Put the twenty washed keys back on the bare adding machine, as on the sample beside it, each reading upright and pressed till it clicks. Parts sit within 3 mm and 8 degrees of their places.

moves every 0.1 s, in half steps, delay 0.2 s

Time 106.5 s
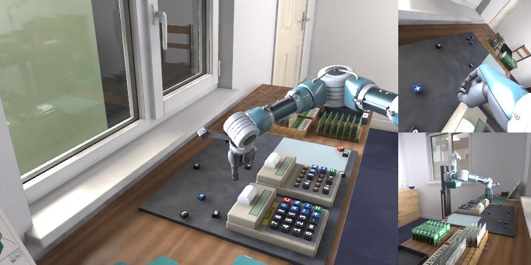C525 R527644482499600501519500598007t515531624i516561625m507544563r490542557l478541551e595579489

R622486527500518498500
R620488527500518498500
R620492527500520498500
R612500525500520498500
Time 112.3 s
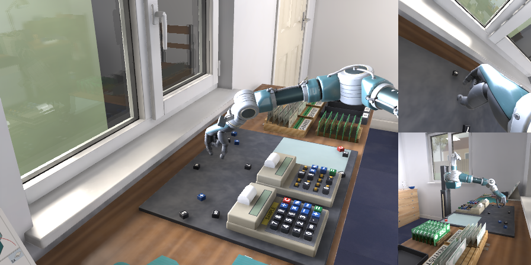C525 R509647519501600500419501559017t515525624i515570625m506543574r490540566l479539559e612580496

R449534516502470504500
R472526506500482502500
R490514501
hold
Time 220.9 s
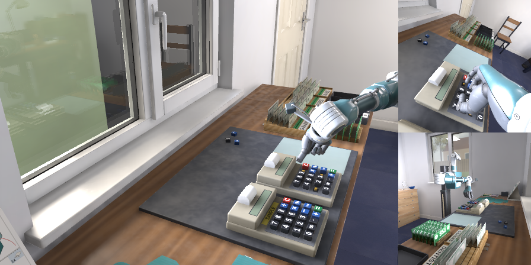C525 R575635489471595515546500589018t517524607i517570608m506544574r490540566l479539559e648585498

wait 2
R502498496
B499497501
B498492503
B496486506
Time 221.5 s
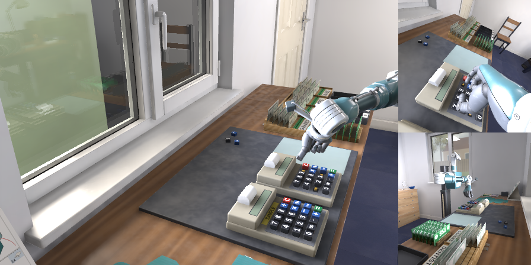C525 R575634489472595515546500589018t517524607i517570608m506544574r490540566l479539559e648584498

R502500500 B494480509
B493475512
B492470514
B491465516
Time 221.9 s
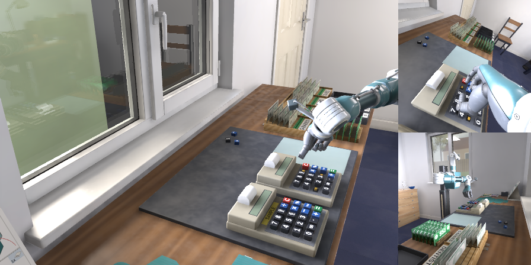C525 R577634493471595514544500590018t517524607i517570608m506544574r490540566l479539559e650584502

B489460518
B488456520
B487453521
B487450522
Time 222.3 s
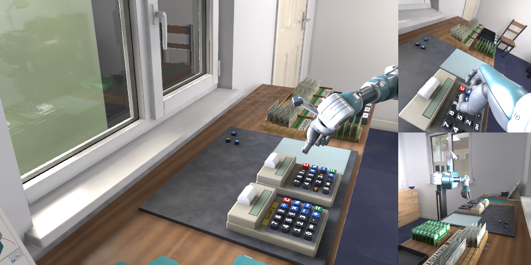C525 R583634503470595513539500592018t517524607i517570608m506544574r490540566l479539559e655584517

B486447524
B486445525
B485444525
B485443525
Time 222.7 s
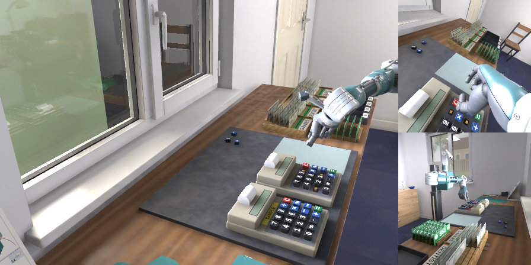C525 R588634514470595511534500594018t517524607i517570608m506544574r490540566l479539559e659584530

B485443526
B485443526
B485445525
B486446524
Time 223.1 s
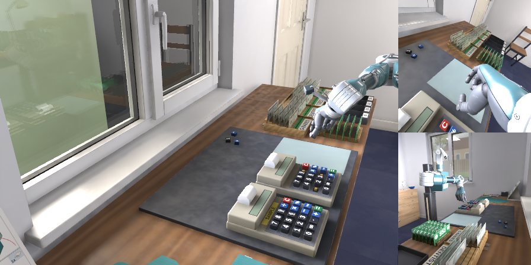C525 R594634529469595509527500596018t517524607i517570608m506544574r490540566l479539559e664584550

B487449523
B487451522
B488455521
B488459519
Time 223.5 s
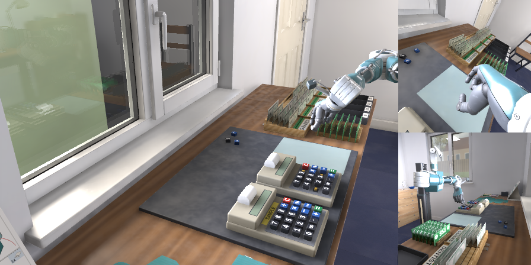C525 R598634543468595507520500598018t517524607i517570608m506544574r490540566l479539559e666584569

B490463517
B491467515
B493472512
B494478510
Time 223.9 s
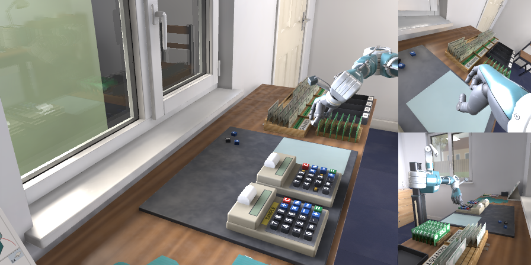C525 R601634554468595505514500599018t517524607i517570608m506544574r490540566l479539559e668584586

B495484507
B497489505
hold
hold
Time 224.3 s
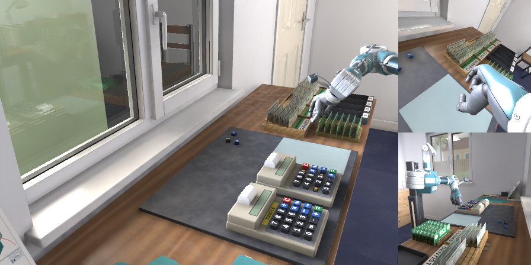C525 R602634559468595504512500599018t517524607i517570608m506544574r490540566l479539559e668584593

hold
hold
hold
R485494507500492498500
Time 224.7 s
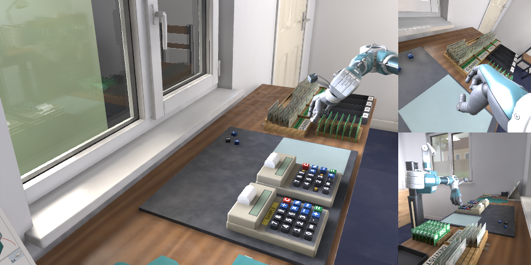C525 R602634559468595504512500599018t517524607i517570608m506544574r490540566l479539559e668584593

R463492517500482496500
R436498529499470492500
R417510539501460488500
R399520546503452486500
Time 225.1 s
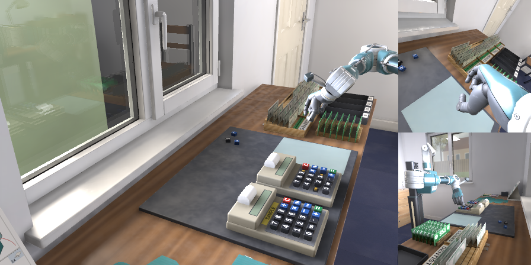C525 R595634563471596500501500600018t517524607i517570608m506544574r490540566l479539559e669584593

R392528551503448486500
R390532551503448488500e469498494
R392534551505448490500
R391534549507446489500
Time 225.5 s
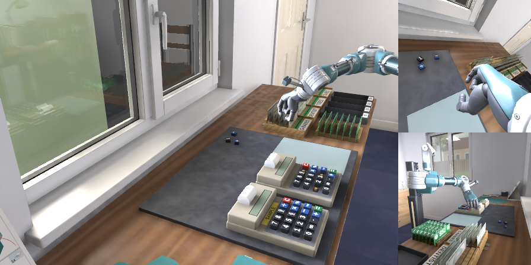C525 R574639573483598493466501594018t517524607i517570608m506544574r490540566l479539559e664584592

R391538549509446489500
R391542549509448491500
R395546546511450491500
R407546539510456493500e425516462
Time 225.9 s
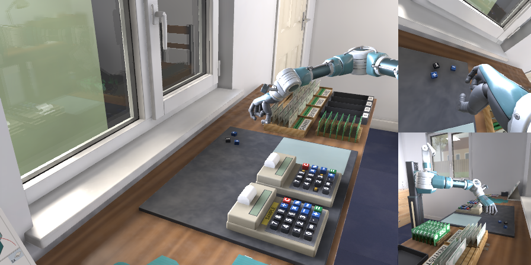C525 R555646582493600494438500578018t517524607i517570608m506544574r490540566l479539559e655585590

R422542532510462495500
R448534522508474497500
R469528512504484500500
R488516505
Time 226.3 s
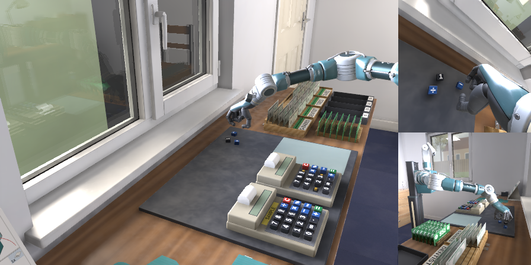C525 R537655590500600499417501556018t517524607i517570608m506544574r490540566l479539559e641588582

R498506500502498502500
hold
hold
hold
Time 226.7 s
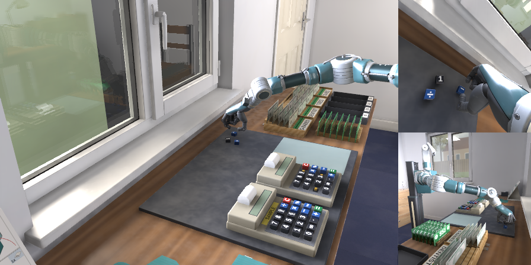C525 R534658592500600500415500552018t517524607i517570608m506544574r490540566l479539559e637591580

hold
hold
R502498496
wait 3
R502504498
R502510498498500500500
R502516498
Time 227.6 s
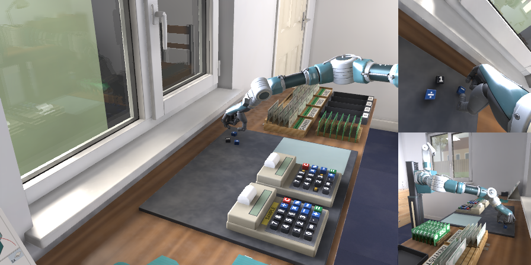C525 R534658591500600501415499552018t517524607i517570608m506544574r490540566l479539559e637591580

R502518498
R502516498
R502508498
hold
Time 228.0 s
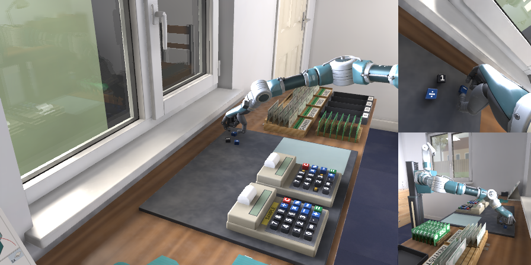C525 R534661591500600500415500552018t517524607i517570608m506544574r490540566l479539559e636593579

hold
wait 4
Rt500503500i500497500
Rt501505500i501494500
hold
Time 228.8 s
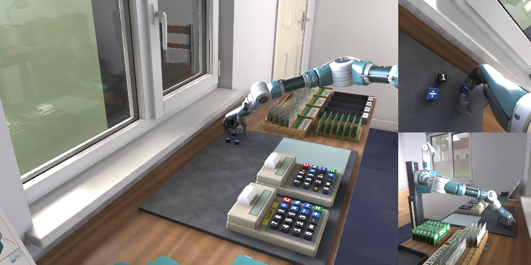C525 R534663591500600500415500552018t517524607i517570608m506544574r490540566l479539559e636593579

Rt500503500i501494500
Ri501494500
Rt500502500i501494500
Rt500503500i500494500
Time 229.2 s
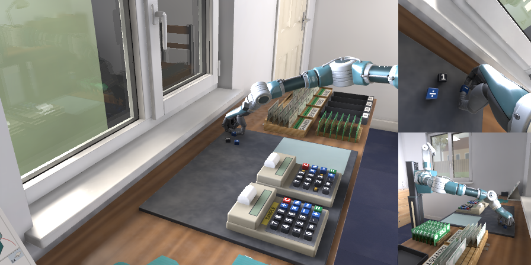C525 R534663591500600500415500552008t517529607i518562608m506544574r490540566l479539559e636593579

Rt500500499i500498498
Rt500503498i500496497m500500498r500500498l500500498
Ri501497497m500500497r500500497
Rt500505498i501494498m500500497l500500497
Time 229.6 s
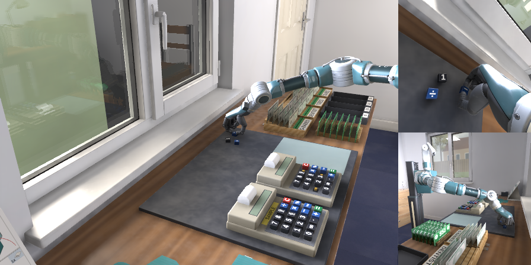C525 R534663591500600500415500552008t517529607i518560609m506544574r490540566l479539559e636593579

R502494498t500505498i501493497m500500497r500500497
R504486496i501492496m500500497r500500497l501501498
R511476485t501506497i502491496m500500497l501501498
R520468470t500506497m500500497r500500497l501501498
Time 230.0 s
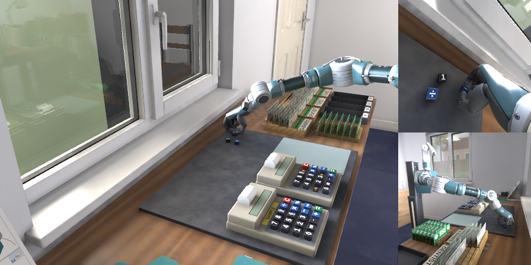C525 R534662591500600500415500552007t518530607i518561609m506544570r490540562l479540556e636593579

R534468445
R546470424500498500500m500500497r500501497l500500498e530478522
R557472407
R562474399t500506496m500500497r500501498l500500498
